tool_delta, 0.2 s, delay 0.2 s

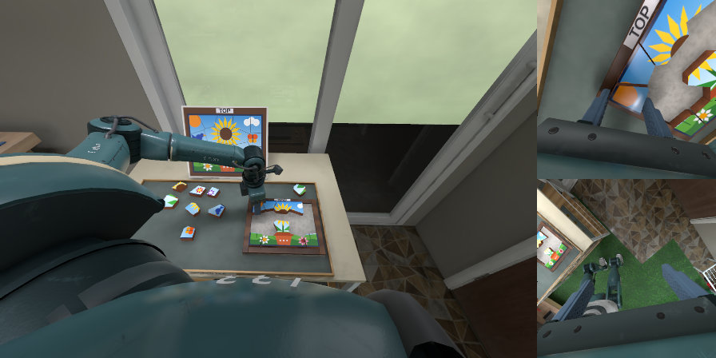R 444 88 34, 0 100 0, 85 0 -53, 110. L -46 552 408, -1 100 0, 26 1 -97, 53. Base. Head 32 46. Camera 1369, 0 72 69, 100 0 0

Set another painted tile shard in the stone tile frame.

R500500500 L500499505500500500490 B500500500 E500500
